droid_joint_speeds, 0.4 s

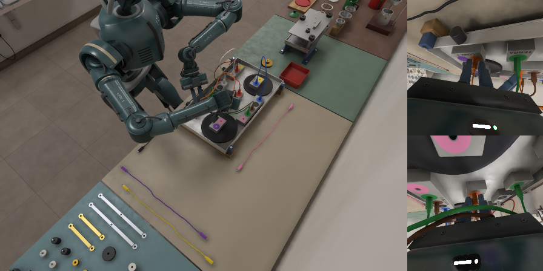R joints 83 31 -87 86 113 -59 -48, 501 2 81, -5 65 -76, -100 -8 0, 16. L joints 95 18 -102 126 45 -67 81, 382 -68 80, 50 -43 -75, 65 76 0, 16. Torso joints 319. Base. Camera 719 -661 924, -24 46 -86, 88 47 0

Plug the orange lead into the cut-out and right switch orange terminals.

[0.07, 0.12, 0.08, 0.04, 0.07, -0.14, -0.02, 0.85, 0.11, 0.10, 0.11, 0.21, 0.14, -0.10, 0.03, 0.85, 0.000, 0.000, 0.000, 0.000]
